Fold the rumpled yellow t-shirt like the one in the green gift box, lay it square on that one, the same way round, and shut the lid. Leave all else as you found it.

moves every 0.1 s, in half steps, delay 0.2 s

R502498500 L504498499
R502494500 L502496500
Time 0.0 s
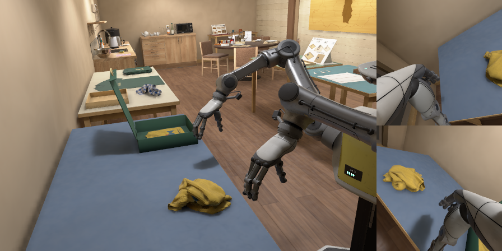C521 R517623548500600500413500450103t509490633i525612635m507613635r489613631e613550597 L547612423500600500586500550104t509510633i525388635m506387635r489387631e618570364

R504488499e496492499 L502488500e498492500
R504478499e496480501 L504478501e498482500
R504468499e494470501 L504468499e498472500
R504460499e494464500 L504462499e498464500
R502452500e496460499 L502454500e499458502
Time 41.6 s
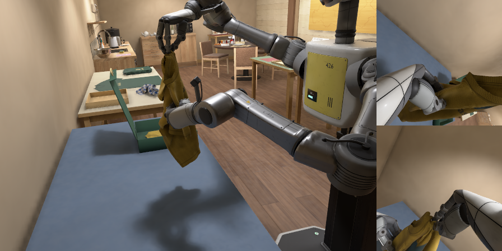C521 R482526493469594483418465455000t517539633i526552635m506553636r489551632e533507600 L487569482496500600588452504004t516463634i525444636m506441636r489440632e587579388

Rt506542477 Lt501495500m500505500r500505500
Rt506542477 Lt501494500m500506500r500506500
Rt506542477 Lt501493499
Rt506542477 Lt501492499i499503499
Rt506542477 Lt502484495i497508497m500505497
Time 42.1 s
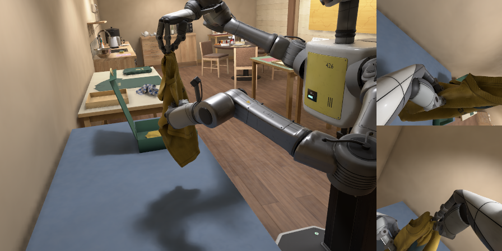C521 R482526493469594483418465455000t517539633i526552635m506553636r489551632e533507600 L487569482496500600588452504000t517461635i526446636m506447637r489448632e587579388

Rt506542477 Lt504467485i495517492m499511493
Rt506542477 Lt507454473i492527486m498516490
Rt506542477 Lt507453472i492528485
Rt506542477 Lt507453473
Rt506542477 Lt507454473
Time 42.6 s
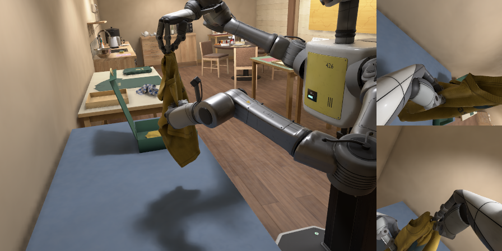C521 R482526493469594483418465455000t517539633i526552635m506553636r489551632e533507600 L487569482496500600588452504000t517458635i526445636m507447636r489449632e587579388

Rt506542477 Lt507454473
Rt506542477 Lt507454473
Rt506542477 Lt507454473
Rt506542477 Lt507454473
Rt506542477 Lt507454473
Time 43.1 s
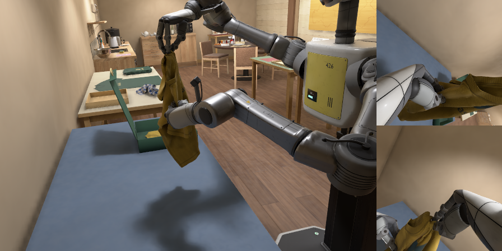C521 R482526493469594483418465455000t517539633i526552635m506553636r489551632e533507600 L487569482496500600588452504000t517458635i526445636m508447636r489449632e587579388

Rt506542477 Lt507454473
Rt506542477 Lt507454473
Rt506542477 Lt507454473
Rt506542477 Lt507454473
Rt506542477 Lt507454473
Rt506542477 Lt507454473
Rt506542477 Lt507454473
Rt506542477 Lt507454473
Rt506542477 Lt507454473
Rt506542477 Lt507454473
Rt506542477 Lt507454473
Rt506542477 Lt507454473
Rt506542477 Lt507454473
Rt506542477 Lt507454473
Rt506542477 Lt507454473
Rt506542477 Lt507454473
Rt506542477 Lt507454473
R503498503t506542477 L502496500499500502500t507454473
R501498504t506542477 L503494495495500503500t507454473
R500500506t506542477 L502488491488500503500t507454473
R498500509500502500500t506542477 L503484489483502504500t507454473e494466493
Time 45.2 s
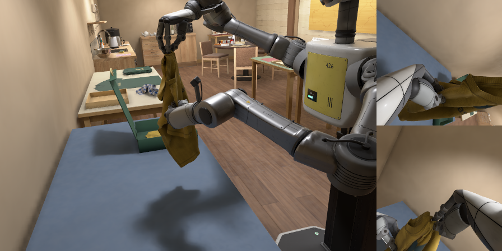C521 R482526493469594483418465455000t517539633i526552635m506553636r489551632e533507600 L487569481496502600588453505000t517458635i526445636m508447636r489449632e587578388

R499500513t506542477 L503482487479502507500t507454473e494460493
R497500513t506542477 L502480485476500510500t507454473
R497502513500502500500t506542477 L504478484473500509500t507454473
R497502511t506542477 L504478483473502509500t507454473
R499502511t506542477 L502478485475502508500t507454473
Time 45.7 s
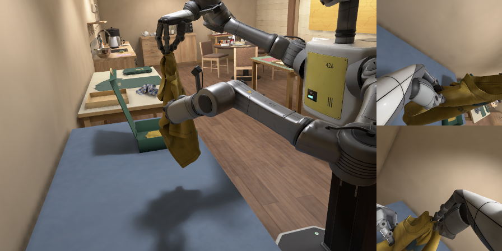C521 R481526496469594484417465456000t517539633i526552635m506553636r489551632e533508602 L487566478496519598591460512000t517458635i526445636m508447636r489449632e587568385

R497502511502502500500t506542477 L502478485475502508500t507454473
R497502511t506542477 L502478485475502508500t507454473
R497502511500502500500t506542477 L500478485473500509500t507454473
R497504511t506542477 L501478487473500509500t507454473
R497504511t506542477 L501478489475502508500t507454473
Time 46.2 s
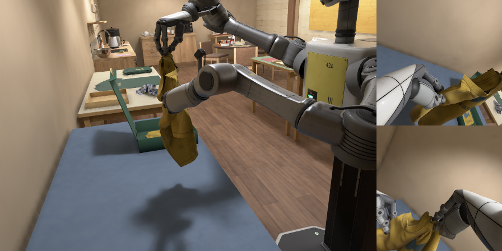C521 R479528499469594485416466457000t517539633i526552635m506553636r489551632e533508604 L487561472495544590594471520000t517458635i526445636m508447636r489449632e586558384

R496504509500502500500t506542477 L501478489475502508500t507454473
R498502509t506542477 L501478489473502509500t507454473
R498502509500502500500t506542477 L501478489473502509500t507454473
R498502509t506542477 L502478491476500510500t507454473
R496504507500502500500t506542477 L502478491476500510500t507454473
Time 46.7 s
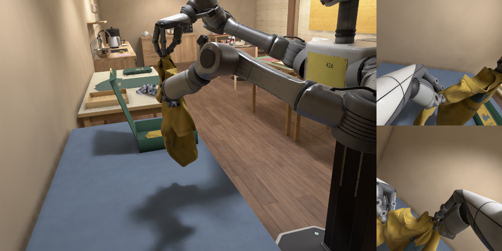C521 R477529501469594485416466458000t517539633i526552635m506553636r489551632e533509605 L486557468492562578596483523000t517457635i527445636m508447636r489449632e585549385

R496504507t506542477 L500480494475502508500t507454473
R498504507500502500500t506542477 L500478494475502508500t507454473
R498504507t506542477 L500478494473502509500t507454473
R498504507500502500500t506542477 L500480494473500509500t507454473
R498504507t506542477 L501478496475500508500t507454473
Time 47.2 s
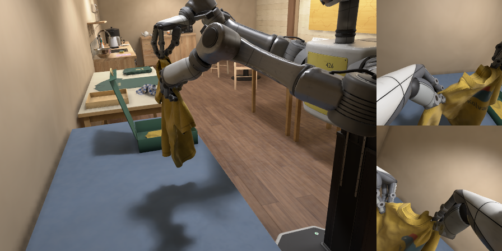C521 R476531502469594486415466460000t517539633i526552635m506553636r489551632e533511606 L486552465487577562597497524000t517457635i527445636m508448636r489449632e583542386

R496506507500502500500t506542477 L500478494475502508500t507454473
R496506507500502500500t506542477 L500480494475502508500t507454473
R496506507500502500500t506542477 L499480496473500509500t507454473
R498504507500502500500t506542477 L499480496473500509500t507454473
R498504507500502500500t506542477 L499478496475502508500t507454473
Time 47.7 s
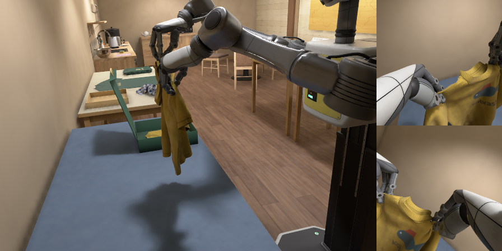C521 R474533504469594486414466461000t517539633i526552635m506553636r489551632e533512607 L485547462480590540597511522000t517457635i527445636m508448636r489449632e581535389

R497506505500502500500t506542477 L499478496475502508500t507454473e493476512
R495506505500504500500t506542477 L499480496476502510500t507454473e491476515
R495506503t506542477e499502496 L499480496474502511500t507454473
R497508503t506542477 L499482496475500508500t507454473
R497506505500502502500t506542477 L500480498475500508500t507454473
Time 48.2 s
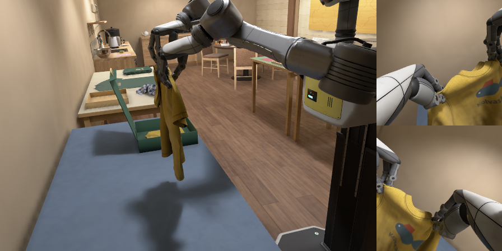C521 R472535505469594487413466464000t517539633i526552635m506553636r489551632e533512607 L484543460474594521596523517000t517457635i527445636m508448636r489449632e580529392

R497506505t506542477 L500480498477502508500t507454473
R497506503500502500500t506542477 L500484498479502507500t507454473
R499504502t506542477 L500488498483500506500t507455473
R500502502t506542477 L500490500489500505500t507455473
Rt506542477 L502494500492500502500t507455473
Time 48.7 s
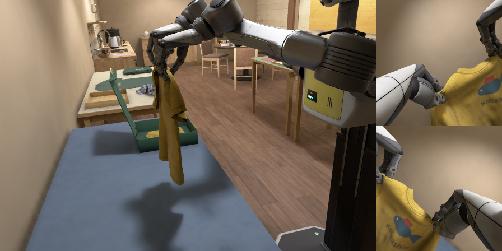C521 R470537506468594488413466465000t517539633i526552635m506553636r489551632e532513607 L482538458466594500594533510000t517457635i527445636m508448636r489449632e578525395

Rt506542477 Lt507455473
Rt506542477 L504498499500500500500t507455473
Rt506542477 Lt507455473
R502498500t506542477 Lt507455473
Rt506542477 L502498501t507455473
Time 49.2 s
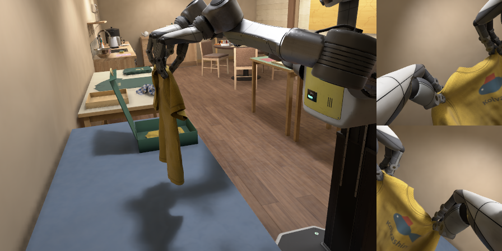C521 R470537506468594488413466465000t517539633i526552635m506553636r489551632e532514607 L482538458466594497593534509000t517457635i527445636m508448636r489449632e578524395

Rt506542477 Lt507455473
Rt506542477 Lt507455473
R504498499t506542477 Lt507455473
Rt506542477 Lt507455473
Rt506542477 Lt507455473
R502498501t506542477 Lt507455473
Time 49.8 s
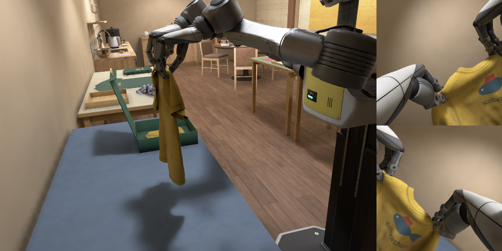C521 R470537506468594488413466465000t517539633i526552635m506553636r489551632e532514607 L482538458466594497593534509000t517457635i527445636m508448636r489449632e578524395

Rt506542477 Lt507455473
Rt506542477 Lt507455473
Rt506542477 Lt507455473
Rt506542477 Lt507455473
Rt506542477 Lt507455473
R502498500498500500500t506542477 Lt507455473
R504500499495500497500t506542477 L503494503t507455473
R504504501492500494500t506542477 L503490505t507455473
R504506501487502491500t506542477 L504484509t507455473
R506508499483502490500t506542477 L505480511t507455473
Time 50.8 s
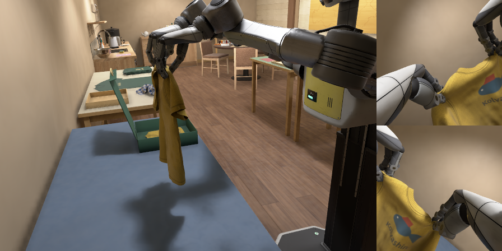C521 R471538505471594485412467466000t517539633i526552635m506553636r489551632e532515608 L482537459466594497593534509000t517457635i527445636m508448636r489449632e578524396

R508510498481500488500t506542477 L503478514t507455473
R508514498480500484500t506542477 L504478516t507455473
R505514497478500485500t506542477 L504478516t507455473
R505514497478500485500t506542477 L503476514t507455473
R507512496478502485500t506542477e499518513 L503476514t507455473
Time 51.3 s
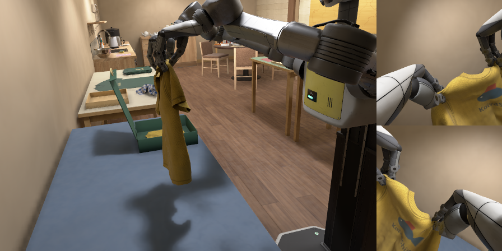C521 R472542504482593468408473473000t517539633i526552635m506553636r489551632e532520612 L482532462466594497593534509000t517457635i527445636m508448636r489449632e576521398

R508512498480502484500t506542477 L506476515t507455473
R508514498480500484500t506542477 L506476515t507455473
R507514496478500485500t506542477 L506476515t507455473
R505514497478502487500t506541477 L503478514t507455473
R505516497478502487500t506541477 L503476514t507455473e495484514
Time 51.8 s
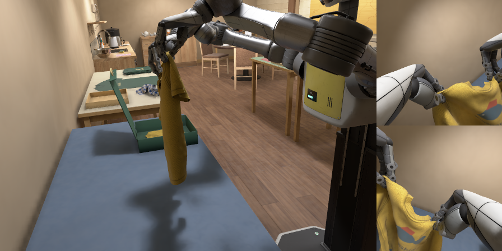C521 R473545503494587452405481478000t517539633i526552635m506553636r489551632e532525616 L483526466466594497593534509000t517457635i527445636m508448636r489449632e575517402

R507516496478500485500t506541477 L503476514t507455473
R509514496478500485500t506541477 L505476513t507455473
R507514496478500485500t506541477 L505476513t507455473
R507516496480500484500t506541477 L505476513t507455473
R507516494480502484500t506541477 L503478514t507455473
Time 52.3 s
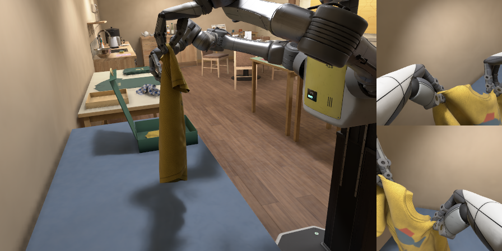C521 R475549501504575435402490482000t517539633i526552635m506553636r489551632e532533620 L483520469466594497593534509000t517457635i527445636m508448636r489449632e574513405

R509516494478502487500t506541477 L503478514t507455473
R507514496481500488500t506541477 L505480511t507455473
R505510497485500489500t506541477 L504482509t507455473
R505508497489500490500t506541477 L503486505t507455473
R505504497493500496500t506541477 L505490503t507455473
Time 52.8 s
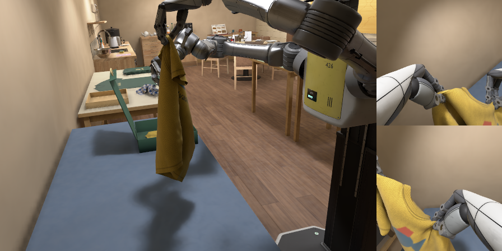C521 R476553499513561422401499483000t517539633i526552635m506553636r489551632e532541623 L483515473466594497594534509000t517457635i527445636m508448636r489449632e572510409

Rt506541477 Lt507455473
Rt506541477 Lt507455473
Rt506541477 Lt507455473
Rt506541477 Lt507455473
Rt506541477 Lt507455473
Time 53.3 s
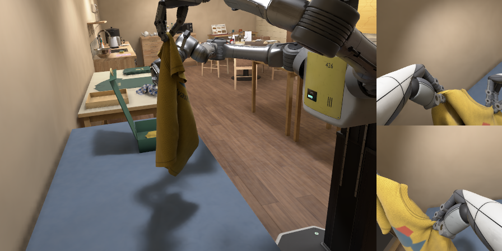C521 R477554499514557419401502484000t517539633i526552635m506553636r489551632e533543624 L483514474466594497593534509000t517457635i527445636m508448635r489449632e572509409

Rt506541477 Lt507455473
Rt506541477 L505498495t507455473
Rt506541477 Lt507455473
Rt506541477 Lt507455473
Rt506541477 L504496499t507455473
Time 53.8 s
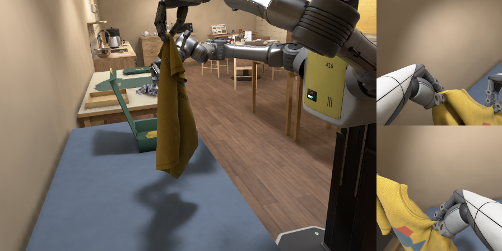C521 R477554499514557419401501484000t517539633i526552635m506553636r489551632e533543624 L483514473466594497593534509000t517457635i527445636m508448635r489449632e572510409

Rt506541477 Lt507455473
Rt506541477 Lt507455473
Rt506541477 Lt507455473
R504500499t504536481i493480489m500489493r500504500 Lt507455473
Rt500513494i499505501m501508499r500512501 Lt507455473
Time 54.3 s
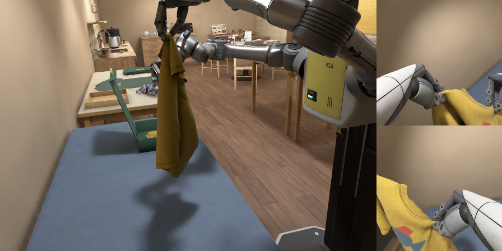C521 R477554499514557419401501484000t517539633i526552635m506553636r489551632e533543624 L483514473466594497593534509000t517457635i527445636m508448635r489449632e572510409

Rt497484500i500526501m500524500r500530502 Lt507455473
Rt495473501i500533500m499533500r500533501 Lt507455473
Rt494465502i499529498m498528499r500523499 Lt507455473
Rt497481500i499518498m499516499r500512498 Lt507455473
Rt499495500i499506500m499505500 Lt507455473
